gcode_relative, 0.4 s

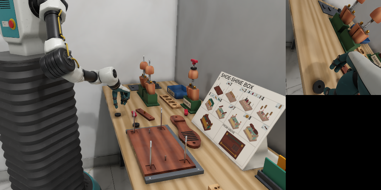R 245 -346 67, 1 1 -100, 100 2 1, 46, tips 15 16 124, 24 77 126, 6 78 125, -10 40 66, -21 39 60. Base. Camera -699 -1090 536, 80 50 -33, 53 -85 -1

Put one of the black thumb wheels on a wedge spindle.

G91 G1 X-16.4 Y3.5 Z-14.0 A-0.4 B0.5 C0.1 S46.6
